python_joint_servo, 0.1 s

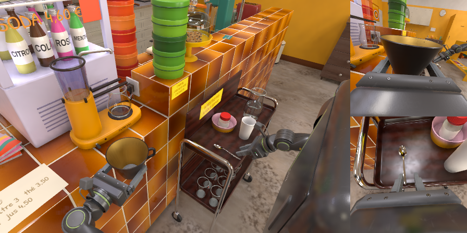R joints -37 42 111 -149 30 10, 305 -445 778, 65 0 -76, 0 -100 0, 29. L joints 17 -1 78 91 -75 97, 531 -2 941, 17 -98 4, -98 -17 6, 93. Torso joints 759. Camera 181 255 1472, 45 -64 -62, -79 -61 4
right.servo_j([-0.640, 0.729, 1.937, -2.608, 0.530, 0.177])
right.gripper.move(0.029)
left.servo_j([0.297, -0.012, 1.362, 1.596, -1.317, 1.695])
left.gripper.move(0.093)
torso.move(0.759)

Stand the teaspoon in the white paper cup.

right.servo_j([-0.625, 0.659, 1.921, -2.621, 0.546, 0.120])
right.gripper.move(0.033)
left.gripper.move(0.084)
